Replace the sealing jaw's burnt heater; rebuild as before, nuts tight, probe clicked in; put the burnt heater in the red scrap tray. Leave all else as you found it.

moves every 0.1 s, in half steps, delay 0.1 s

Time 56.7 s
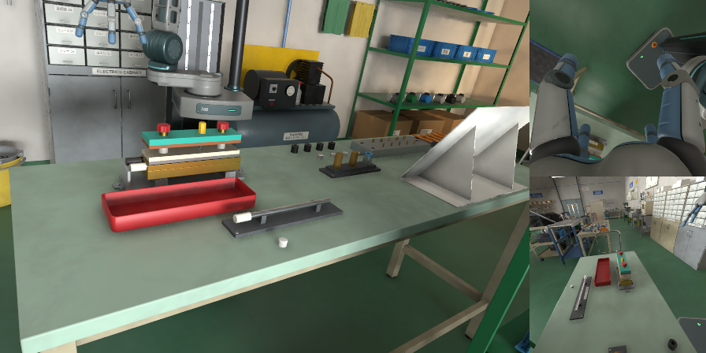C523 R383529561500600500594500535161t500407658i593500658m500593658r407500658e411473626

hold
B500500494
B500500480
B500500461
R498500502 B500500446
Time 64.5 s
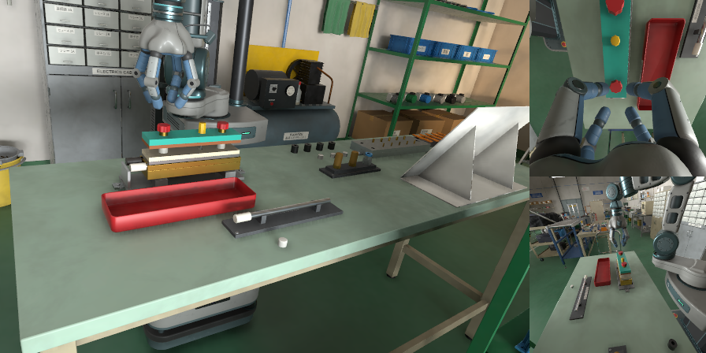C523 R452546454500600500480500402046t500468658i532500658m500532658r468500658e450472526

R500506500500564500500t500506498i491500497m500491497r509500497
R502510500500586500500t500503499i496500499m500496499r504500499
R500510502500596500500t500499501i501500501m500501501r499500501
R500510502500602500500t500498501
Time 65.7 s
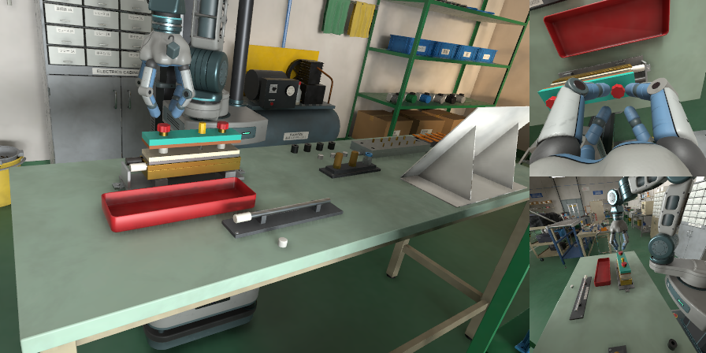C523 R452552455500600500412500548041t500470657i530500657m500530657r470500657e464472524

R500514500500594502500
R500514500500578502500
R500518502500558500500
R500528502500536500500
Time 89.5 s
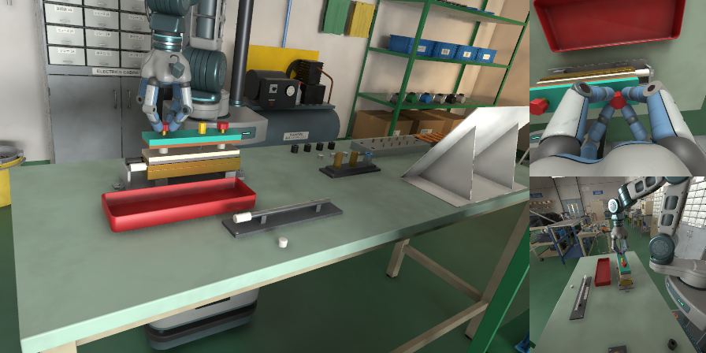C523 R452560455499600500402499520023t500479656i522500656m500521657r479500656e462472523

R500498500500378498500e465500505
R500498500500378500500
R500498500500380500500
R502498498500380500500
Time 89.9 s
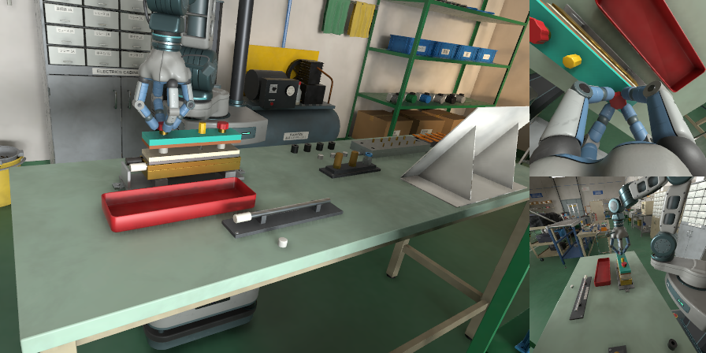C523 R452560455500600500422500438023t500479656i522500656m500521657r479500656e455472523

R502498498500380498500
R502498500500378498500
R502498500500378500500
R502498500500380500500
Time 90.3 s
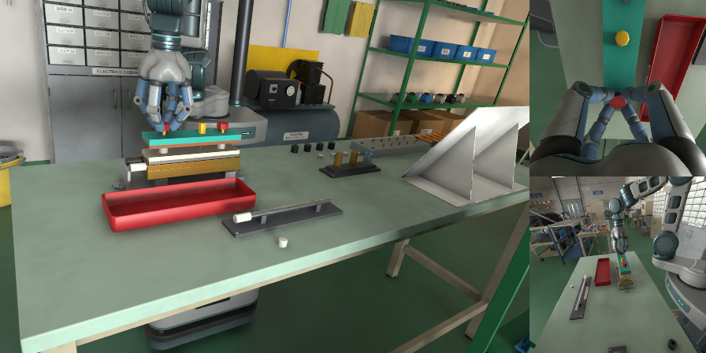C523 R452560455500600500497500400023t500479656i521500656m500521657r479500656e450472524

R502498500500380500500
R502498500500380500500
R502498500500380500500
R502498500502378500500
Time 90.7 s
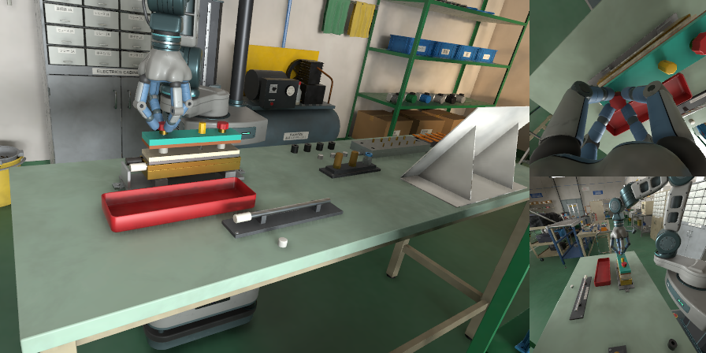C523 R452560455500600500574500433023t500479656i521500656m500521657r479500656e445472524

R502498500502378500500
R502498500500380500500
R502498500500380500500
R502498500500380500500
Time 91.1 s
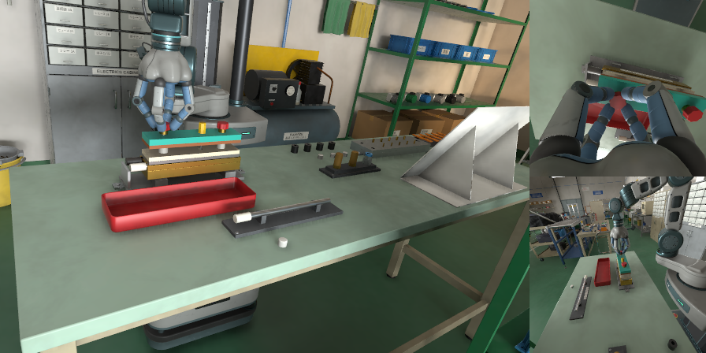C523 R452560455500600500599500513023t500479656i522500656m500521657r479500656e442472523

R502498500500380500500
R502498500500378500500
R502498500500386500500
R500498500500428500500
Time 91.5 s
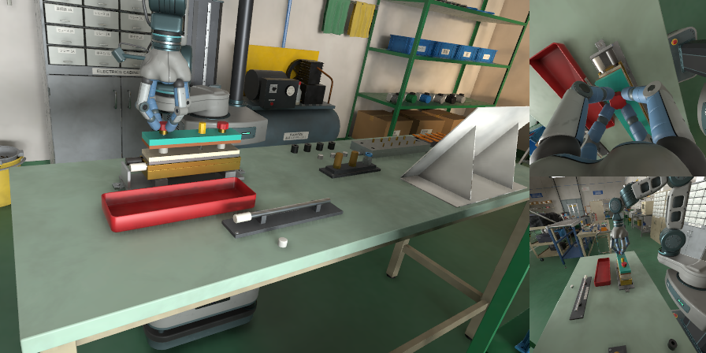C523 R452560455500600500554500584023t500479656i522500656m500521657r479500656e439472522

R500498500498472500500
hold
R500498500500500500500
hold
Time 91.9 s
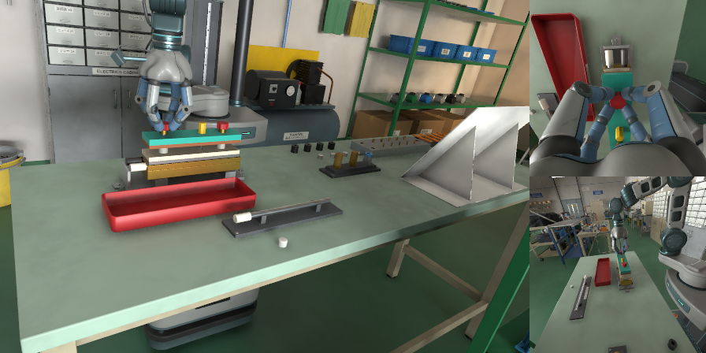C523 R452560455500600500524500597023t500479656i522500656m500521657r479500656e438473522

hold
Rt500506497i490500495m500489495r510500495
R500498500500508500500t500499500i501500500m500499500r501500500
R500498500500550500500t500498500i502500500m500502500r498500500
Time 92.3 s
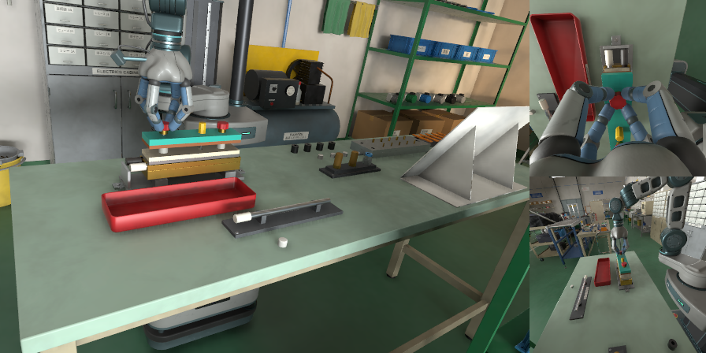C523 R452560455500600500524500597024t500479656i522500656m500521657r479500656e438473522

R500498500500594500500t500496500i504500500m500504500r496500500e502498502
R500500500500618500500t500496500i504500500m500504500r496500500
R500500502500622500500r497500500
R502500500500622500500t500498500m500503500r497500500
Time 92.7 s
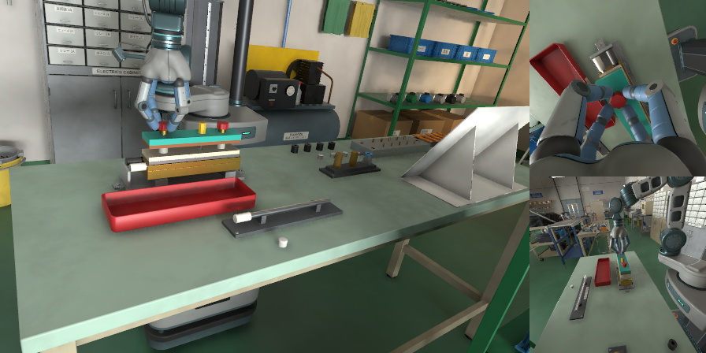C523 R452560455500600500572500570031t500475656i526500657m500525657r476500657e439472522

R500500500500622500500t500498500i502500500m500503500r497500500
R500500500500622500500t500498501
R500500500500622500500t500498501i502500501r498500501
R500500500502622500500
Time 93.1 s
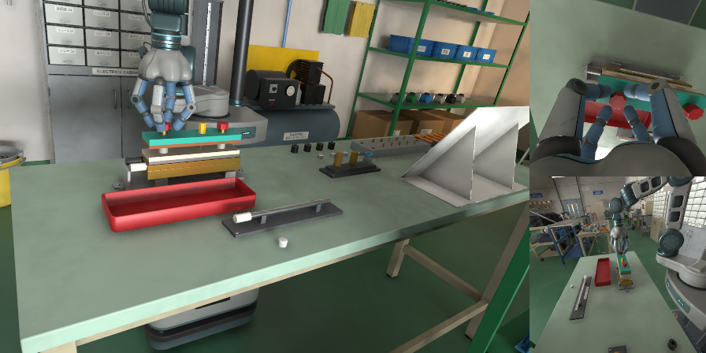C523 R452560455500600500599500489037t500472657i528500657m500528657r472500657e442472523

R500500500502622500500
R500500500500622500500r499500500
R500500500500622500500
R500500500500622500500
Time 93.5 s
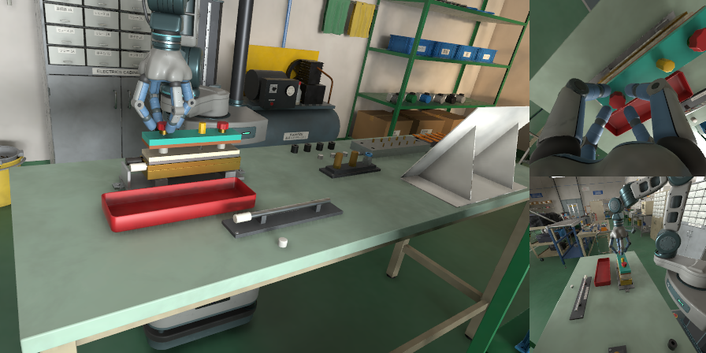C523 R452560455500600500555500416039t500471657i530500658m500529657r471500658e447472523

R500500500500622500500e520500501
R502500500500622500500
R500500500500622500500
R500500500500622500500
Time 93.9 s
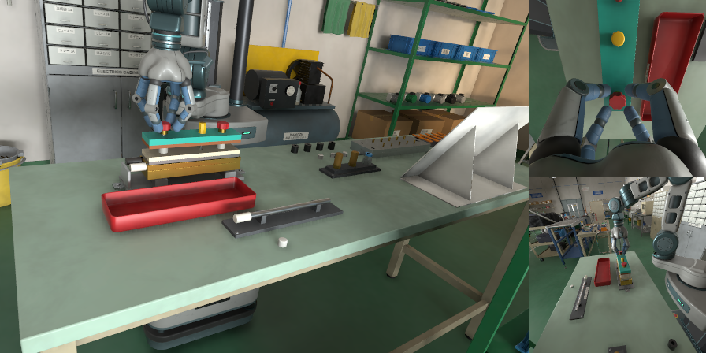C523 R452560455500600500470500405039t500471657i530500658m500529657r471500657e451472524

R500500500500622500500
R500498502500622500500
R500500500500622500500
R500500500500622500500e523500497
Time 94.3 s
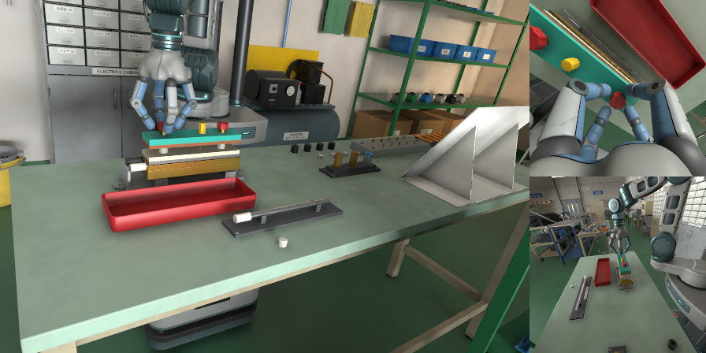C523 R452560455500600500407500462039t500471657i530500658m500529657r470500657e458472523

R500500500500622500500
R500500500500622500500
R502500500500622500500
R500500500500622502500
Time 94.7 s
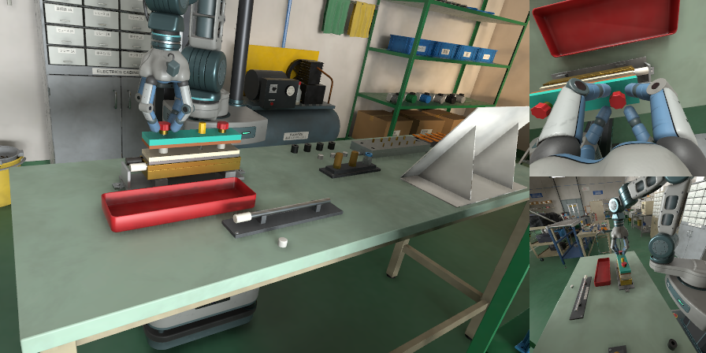C523 R452560455501600500412501548039t500471657i530500658m500529657r470500657e463472523

R500498500502614500500
R500500500500572500500
R500500500500528500500
hold
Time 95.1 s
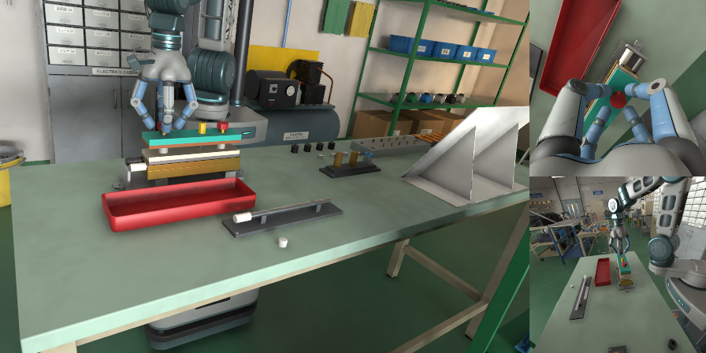C523 R452560455500600500468500595039t500471657i530500658m500529657r470500657e468472521

hold
hold
Rt500510500i489500500m500490500r511500500
Rt500503499i494500498m500495498r505500498
Rt500504500i496500500m500496500r504500500
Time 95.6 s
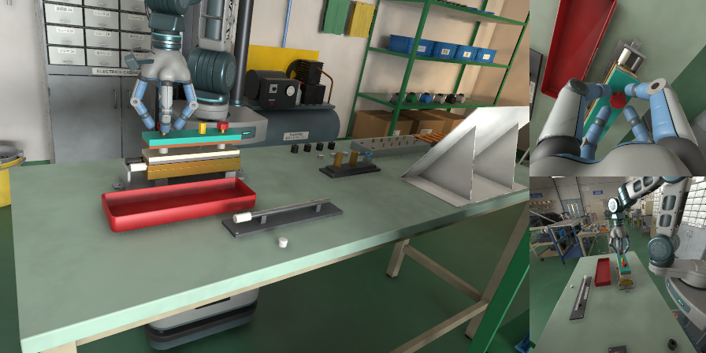C523 R452560455500600500470500595036t500473658i528500658m500528657r472500657e469472521

R500500500500492500500t500505500i499500500m500496500r505500500
R500500500500452500500t500504500i501500500m500497501r503500501
R500500500500406500500t500499500m500499500r504500500e475502506
R500500500500382500500t500504498i493500498m500495498r504500498
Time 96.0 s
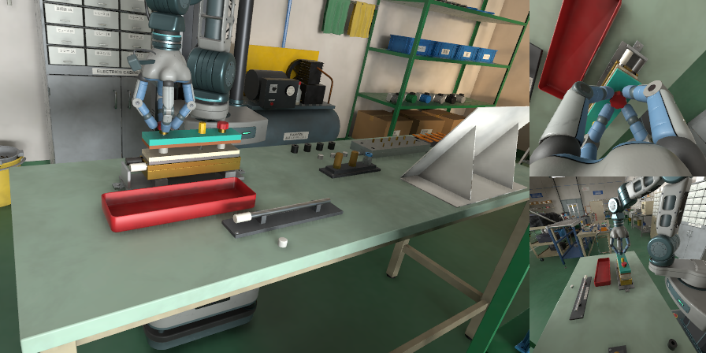C523 R452560455500600500457500590026t500478658i524500658m500523658r478500658e468472522

R498500500500378500500t500510496i485500494m500486493r512500494
R498500500500378500500t500516493i477500489m500478488r520500489
R498500500500378500500t500515493i478500488m500476487r522500488
R500498500500378500500
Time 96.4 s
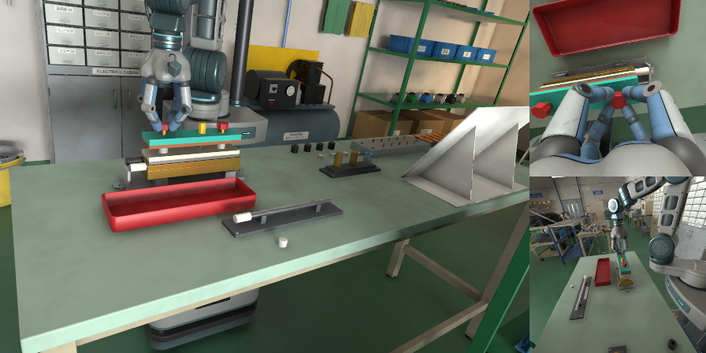C523 R452560455500600500404500526024t500479657i522500657m500522657r479500657e462472523

R500498498500378500500i479500489r521500489e465500503
R500498498500378498500m500477488
R500498498500378498500
R500498498500378500500
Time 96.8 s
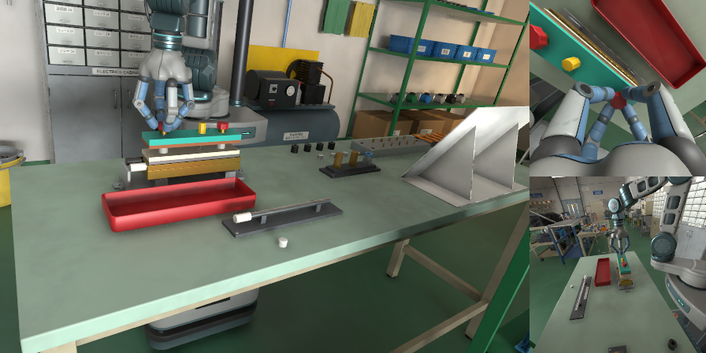C523 R452560455500600500418500443024t500480657i522500657m500522657r480500657e455472524

R500498498500376500500
R502498498500376500500
R502498498500378500500
R502498498500378500500
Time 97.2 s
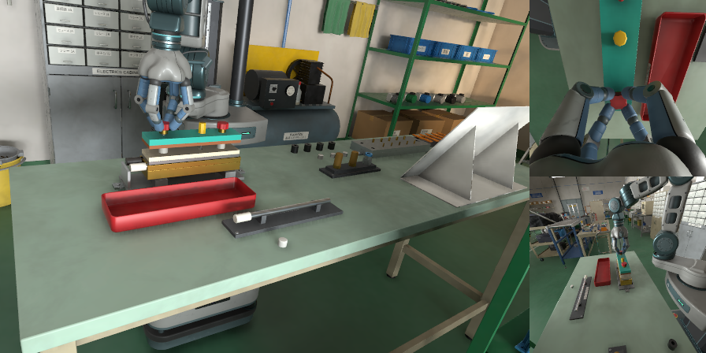C523 R451560455500600500493500400024t500480657i522500657m500522657r480500657e450472524

R502498498500378498500
R502498498500378498500
R504498501500376500500
R504498501500376500500
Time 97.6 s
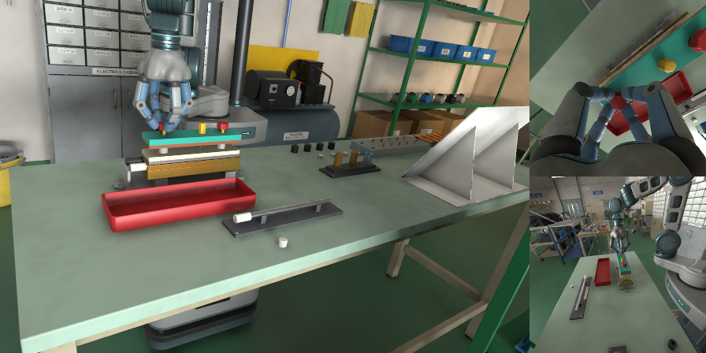C523 R451560455500600500572500430024t500480657i522500657m500522657r480500657e445472523

R504498501500378500500
R502498500500378500500
R502498500500378500500
R502498500500378500500
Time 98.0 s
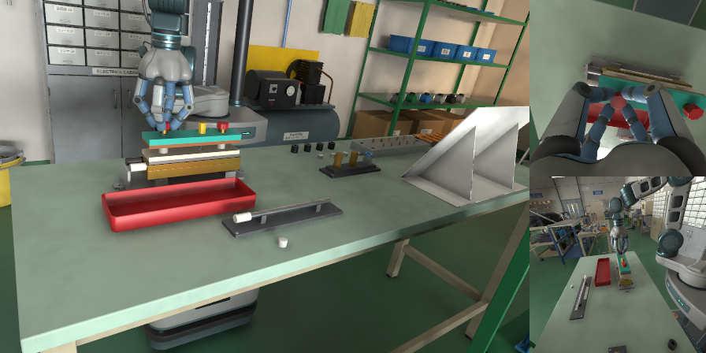C523 R452560455500600500599500511023t500480657i522500657m500522657r480500657e442472523

R502498502500378500500
R502498502500376500500
R500498502500384500500
R500500500500426500500
